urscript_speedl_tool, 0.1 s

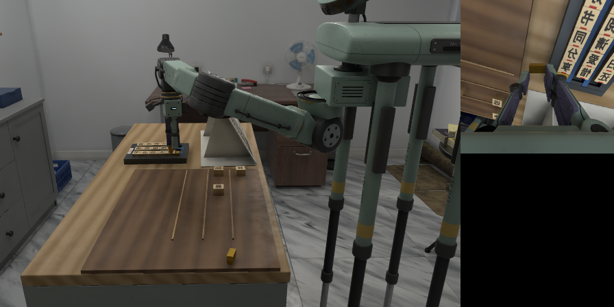R -190 422 1233, 2 100 -9, -27 10 96, 28. Base. Camera 508, 0 35 94, 100 0 0

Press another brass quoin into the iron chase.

speedl(in_tool([-0.079, 0.215, -0.019, 0.05, 0.05, 0.61]), a=5)
rq_move(214)
set_base([0.000, 0.000, 0.00])
